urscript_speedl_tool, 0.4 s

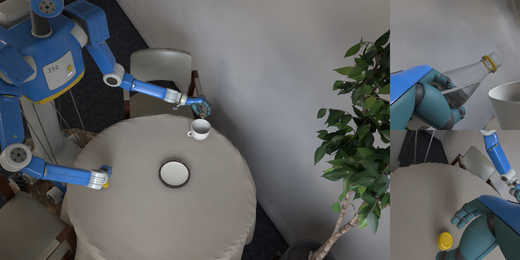R -216 1644 952, 0 100 0, 23 0 97, 56, tips 15 10 124, 21 81 125, 4 82 125. L 281 1607 1396, 67 62 -41, -73 64 -24, 2, tips 16 -37 120, 22 -58 121, 6 -49 113. Base. Camera 2402, 10 78 62, 99 -13 0

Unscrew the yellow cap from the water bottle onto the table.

speedl(in_tool([0.027, -0.053, -0.143, -0.36, 0.00, -0.02]), a=5) # right
rq_move(121) # right
set_thumb([0.000, 0.004, 0.001]) # right
set_index([0.000, 0.000, 0.000]) # right
set_middle([0.000, 0.000, 0.000]) # right
speedl(in_tool([-0.005, 0.000, 0.001, 0.00, -0.11, 0.11]), a=5) # left
rq_move(255) # left
set_thumb([0.005, -0.022, -0.020]) # left
set_index([-0.003, 0.027, -0.017]) # left
set_middle([-0.001, -0.010, 0.020]) # left
set_base([0.000, 0.000, 0.000])
